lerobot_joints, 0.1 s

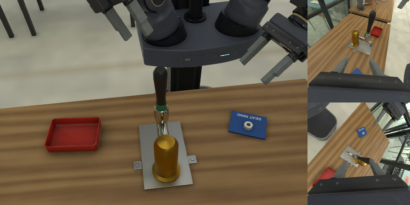R joints 51 2 42 89 10 75 33, 439 -271 312, 28 46 -85, 66 55 51, 66. L joints -9 26 6 98 34 41 95, 506 -10 220, 22 -74 -64, -96 -28 0, 66. Torso joints 456. Camera 973 -305 658, -68 8 -73, 16 99 -4
{"right_j1.pos": 51.0, "right_j2.pos": 2.0, "right_j3.pos": 41.6, "right_j4.pos": 89.1, "right_j5.pos": 9.5, "right_j6.pos": 74.9, "right_j7.pos": 33.5, "right_grip.pos": 60, "left_j1.pos": -9.4, "left_j2.pos": 26.1, "left_j3.pos": 5.8, "left_j4.pos": 97.6, "left_j5.pos": 33.7, "left_j6.pos": 40.9, "left_j7.pos": 95.1, "left_grip.pos": 60, "t1.pos": 456.3}

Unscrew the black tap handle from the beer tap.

{"right_j1.pos": 44.4, "right_j2.pos": 8.7, "right_j3.pos": 44.9, "right_j4.pos": 83.6, "right_j5.pos": -3.0, "right_j6.pos": 78.4, "right_j7.pos": 37.5, "right_grip.pos": 60, "left_j1.pos": -9.4, "left_j2.pos": 26.1, "left_j3.pos": 5.8, "left_j4.pos": 97.6, "left_j5.pos": 33.7, "left_j6.pos": 40.9, "left_j7.pos": 95.1, "left_grip.pos": 60, "t1.pos": 456.3}
